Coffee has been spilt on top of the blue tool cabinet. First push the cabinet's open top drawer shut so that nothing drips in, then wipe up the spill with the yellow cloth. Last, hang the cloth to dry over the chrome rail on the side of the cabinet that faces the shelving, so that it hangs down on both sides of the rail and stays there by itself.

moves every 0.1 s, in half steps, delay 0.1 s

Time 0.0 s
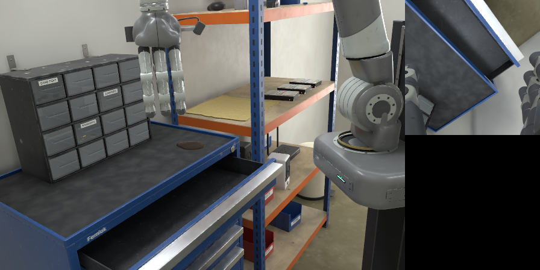C520 R474546446500600500515500401152t500408676i530590678m500590678r470590678e572467460

hold
Ri500503499r500503499
Ri500513494r500513494
Ri500520490r500520490
R500500500i500527483r500527483
Ri500521485r500521485
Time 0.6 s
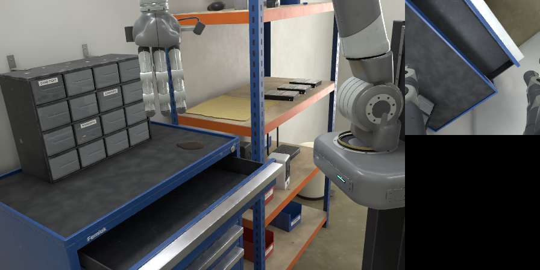C520 R474546446500600500515500401152t500408676i530602673m500590678r470602673e572467460

Ri500514489r500514489
Ri500507494r500507494
hold
Rt500501500m500499500
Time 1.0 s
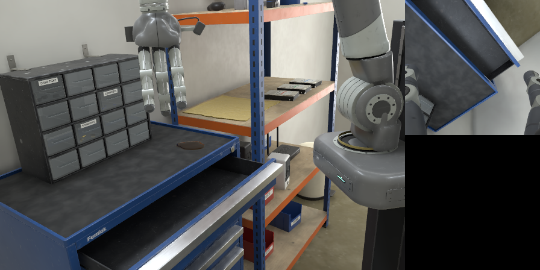C520 R474546446500600500515500401152t500407676i530624658m500590678r470624658e572467460

R507506499500502500500t500509500m500491500
R517516497500504500500t500512500m500488500
R531532495501508498500t500511499m500489499
R545548493501512498500t500509499m500490499
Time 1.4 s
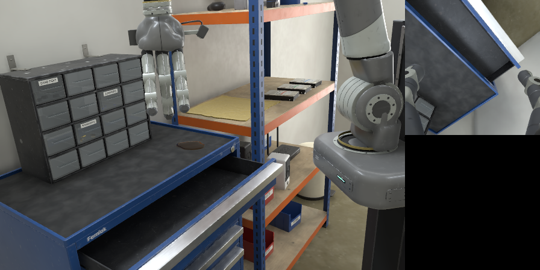C520 R477548445500600500513500401139t500417677i530625657m500579679r470625657e573467460

R560562491499514497500t500507500m500489500
R570570489500518496500t500507500m500488500
R571578490500518496500t500507500m500488500
R569582491501518498500t500507500m500488500
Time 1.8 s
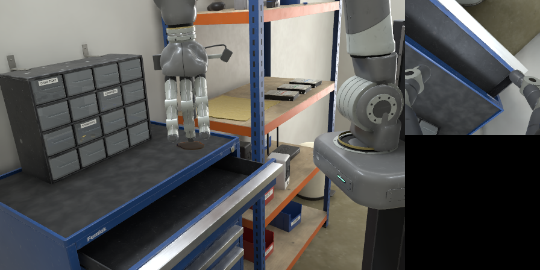C520 R488561443502600500502500400119t500425676i530625657m500568678r470625657e580465460

R564586491501516498500t500508500m500488500
R560588491499514497500t500508499m500488500
R553592492499514497500t500509500m500488500
R547594494501512498500t500509500m500490500
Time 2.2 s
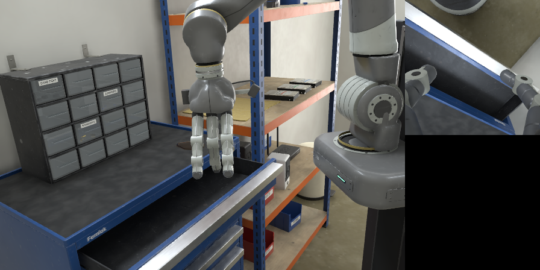C520 R504582441505600500488501401093t500435676i530625657m500551678r470625657e585465460

R546596496501512498500t500510500m500495500
R545598495501512498500t500510500m500497500
R545598495500512500500t500510500m500498500
R545596495498512499500t500510500
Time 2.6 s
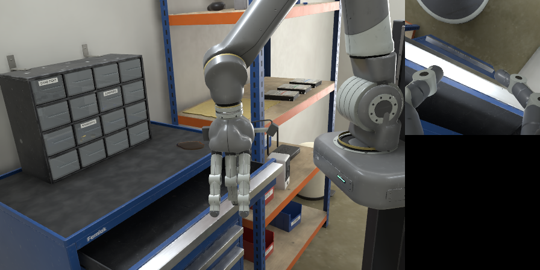C520 R514604439506600501479502402075t500445676i530625657m500544678r470625657e579466459

R541592497498510499500t500503499i500499501m500493499r500499501
R534588498500510500500t500511499i500494505m500480496r500494505
R508566511500508500500t500502500i500501500m500498500r500501500
R476534526t500503500m500507501
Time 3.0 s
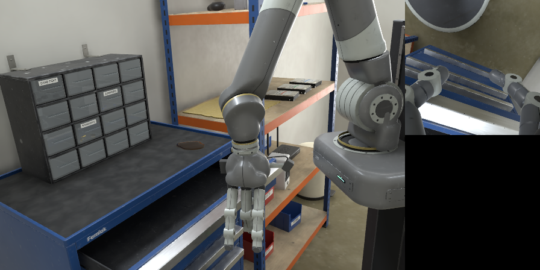C520 R522624439508600500470503404054t500454676i530622659m500532676r470622659e565469456

R452512539
R443502546499500502500i500501499r500501499
R432500550
R428502552
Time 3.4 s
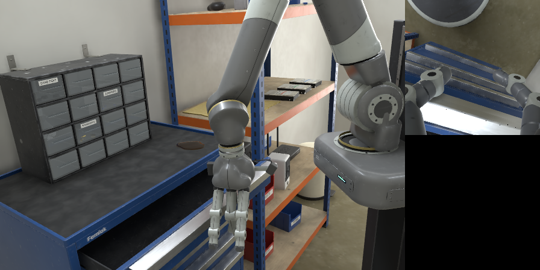C520 R512627447507600500469502405062t500456676i530624657m500542678r470624657e557472458

R429500550498498504500
R435500549t500498500
R442502543
R449502538
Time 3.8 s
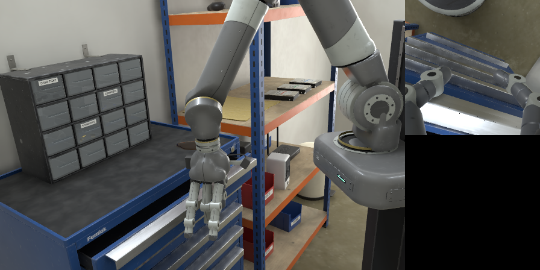C520 R498627458506600500469501405063t500456676i530624657m500542678r470624657e550475463

R458502533497500501500t500498501
R466500526
R477500516499498502500
R490500506499498502500
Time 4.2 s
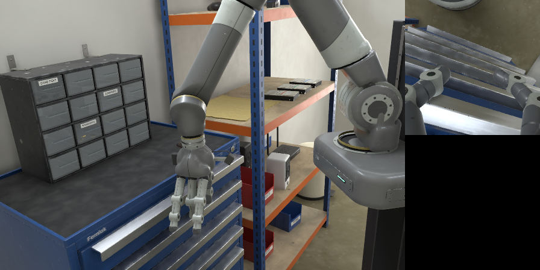C520 R489627464505600499469501405064t500454676i530624657m500542678r470624657e545478466

hold
Rt500501499
hold
R506496501
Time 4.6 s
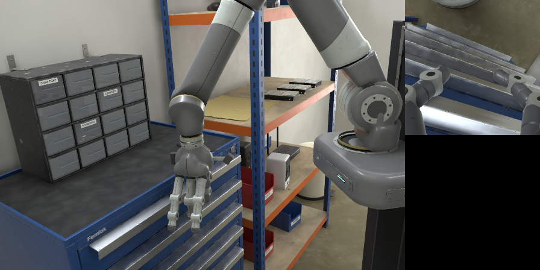C520 R489627464505600499470500405064t500455676i530624657m500542678r470624657e544479467

R520488505
R537478515
R552472531
R559476553
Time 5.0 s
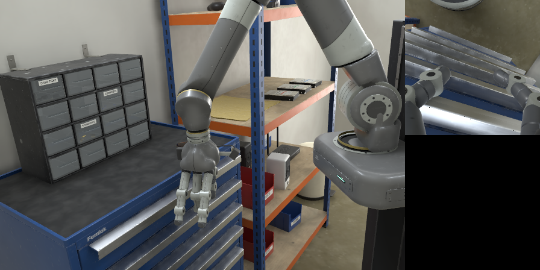C520 R495624467504600499470500405064t500455675i530624657m500542678r470624657e549476467

R559484575501502503500
R560490588
R559492590502502501500
R559492590502500501500
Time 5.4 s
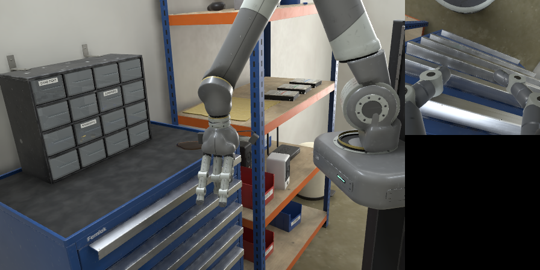C520 R506621481502600499469500405064t500455675i530624657m500542678r470624657e561471471

R559490590501500503500
R560490588501502503500
R559490590
R559492590504502502500
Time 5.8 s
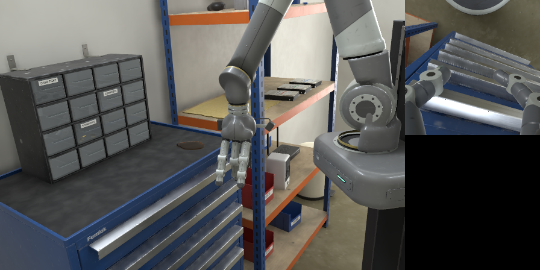C520 R521618503500600499468499405064t500455675i530624657m500542678r470624657e570468475

R559492590
R560490588502500501500
R559490590502500501500
R558490592504502502500
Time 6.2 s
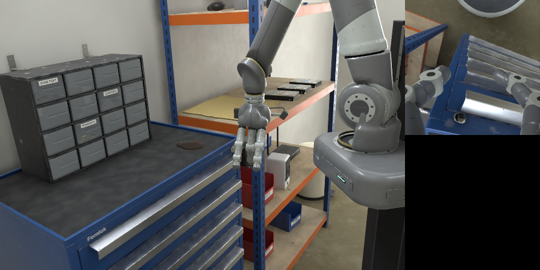C520 R535616523498600500468499405064t500455675i530624657m500542678r470624657e575468479

R559490590504504502500
R560490588503504504500
R560486588503504504500
R560482588505506504500
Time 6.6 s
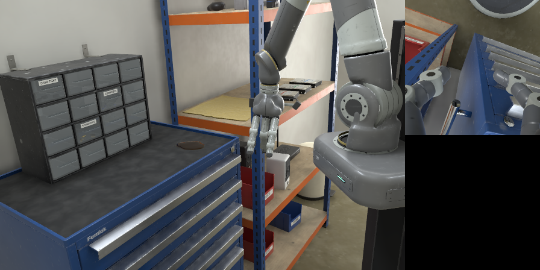C520 R546614540496600501466499406064t500455675i530624657m500542678r470624657e579468485

R561478587505508504500
R561476585505510507500
R561474585505512507500
R561470585505514507500
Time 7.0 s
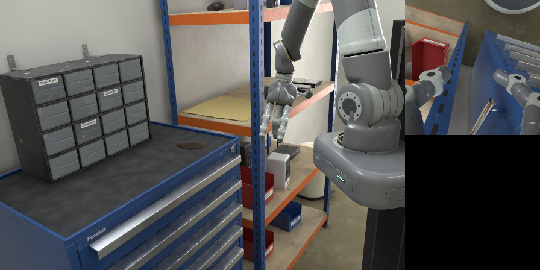C520 R561609562491599504460500408064t500455675i530624657m500542678r470624657e582469490

R561466582506516510500
R557466576506516510500
R553468570506516510500
R549470565506516510500e531504519
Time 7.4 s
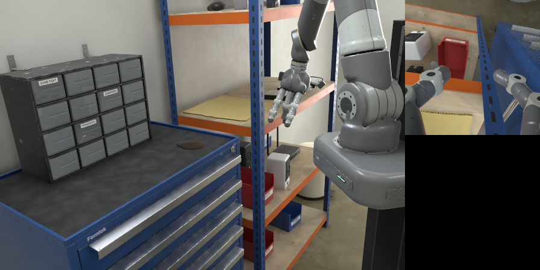C520 R574602579484598510450501414064t500455675i530624657m500542678r470624657e586471496

R542470569508516511500e543506521
R538468574508514511500e544508523
R517474581509512513500e539514534
R492482591512510517500e534520545
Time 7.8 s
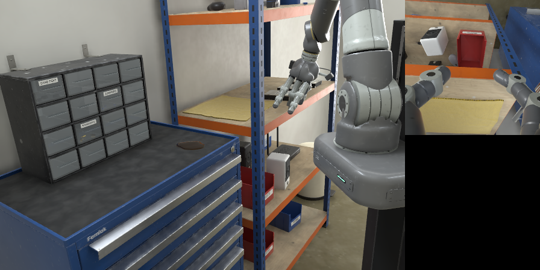C520 R583595595478596517440500420064t500455675i530624657m500542678r470624657e594472501

R463492591511504519500e525526550
R439500582512500517500e516530550
R420508570513496515500e508530548
R413512562511494514500e504530548
